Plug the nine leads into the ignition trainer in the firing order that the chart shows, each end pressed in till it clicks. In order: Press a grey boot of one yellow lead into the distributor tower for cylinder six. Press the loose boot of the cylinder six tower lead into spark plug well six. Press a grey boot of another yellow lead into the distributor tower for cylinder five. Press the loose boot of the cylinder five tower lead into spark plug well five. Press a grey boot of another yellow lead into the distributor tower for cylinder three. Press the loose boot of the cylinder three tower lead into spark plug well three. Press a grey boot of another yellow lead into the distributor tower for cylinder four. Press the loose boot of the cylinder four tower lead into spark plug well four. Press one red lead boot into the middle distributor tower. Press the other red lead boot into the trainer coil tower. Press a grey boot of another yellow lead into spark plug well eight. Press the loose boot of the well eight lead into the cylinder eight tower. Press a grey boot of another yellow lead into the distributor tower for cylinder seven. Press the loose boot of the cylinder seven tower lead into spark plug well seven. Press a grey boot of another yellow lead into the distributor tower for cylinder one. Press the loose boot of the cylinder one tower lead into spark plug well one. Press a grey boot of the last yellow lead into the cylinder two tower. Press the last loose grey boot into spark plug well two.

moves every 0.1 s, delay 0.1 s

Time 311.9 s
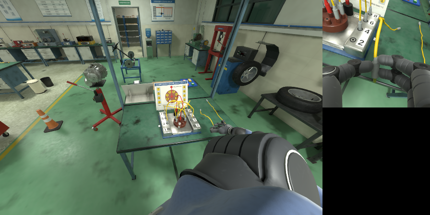C540 R616689408478558579592485536007t500484659i515511660m485514660e638647230 E460539

R446497503518496508500
R447497506516496508500
R448496508515496508500
R448495511514496508500e468525504
R449495513512496508500e477519511
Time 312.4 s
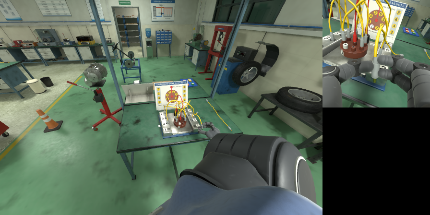C540 R588686412467529590592487538007t500484659i515511660m485514660e615665225 E460539

R451495515511495507500e478520517
R452495517510495507500
R453496520508494508500
R453498523506492508500
R460502526503493506500
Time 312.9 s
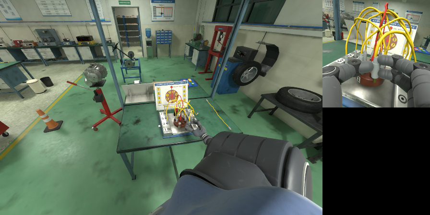C540 R564684420457509590590491544007t500484659i515511660m485514660e605674234 E460539

R471508528499494503500
R479511526497496501500
R487511520498498500500
R491507512
R496501504
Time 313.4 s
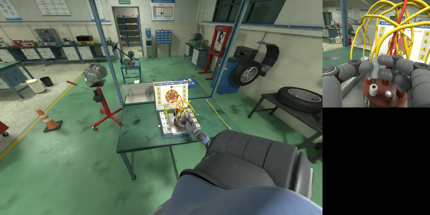C540 R549689434449505586586497552007t500484659i515511660m485514660e602680251 E460539

R499499500
hold
hold
hold
hold
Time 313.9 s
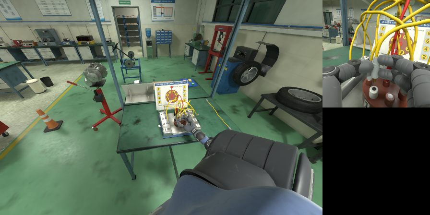C540 R548690436448506585585497552007t500484659i515511660m485514660e601680253 E460539

R500499499
hold
R500499499
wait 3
R500503499498500500500
R501507498497500501500
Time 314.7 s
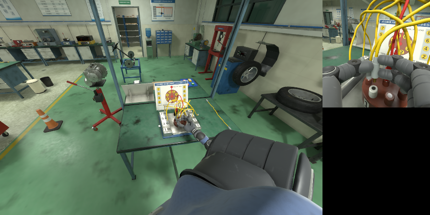C540 R548690436448506585585497552007t500484659i515511660m485514660e601680253 E460539

R501507498
R500506498499500500500
R499505499
R499504499
R500502499
